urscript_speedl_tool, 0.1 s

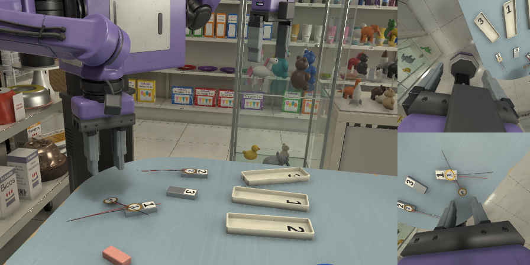R -155 285 618, 0 100 -1, -83 -1 -55, 37. L 161 117 866, 0 100 0, -71 0 -71, 94. Camera 359, 1 34 94, 100 -3 0

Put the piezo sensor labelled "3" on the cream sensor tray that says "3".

speedl(in_tool([0.000, -0.003, 0.075, -0.08, 0.02, -0.15]), a=5) # right
rq_move(155) # right
speedl(in_tool([0.000, 0.000, 0.000, 0.00, 0.00, 0.00]), a=5) # left
rq_move(0) # left
